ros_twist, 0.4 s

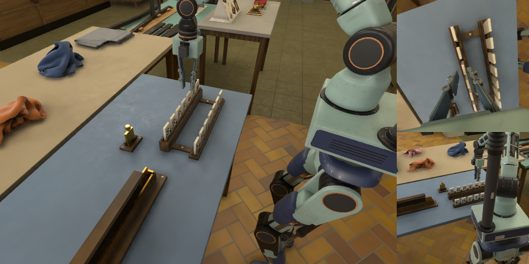R 563 -13 142, 1 1 -100, -99 -17 -1, 26. Base. Camera 149 693 612, 34 -67 -66, -88 -47 2

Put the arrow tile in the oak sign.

twist: {linear: {x: -0.005, y: 0.001, z: -0.035}, angular: {x: -0.02, y: 0.00, z: 0.00}}
gripper: {position: 0.023}
cmd_vel: {linear: {x: 0.000, y: 0.000}, angular: {z: 0.000}}
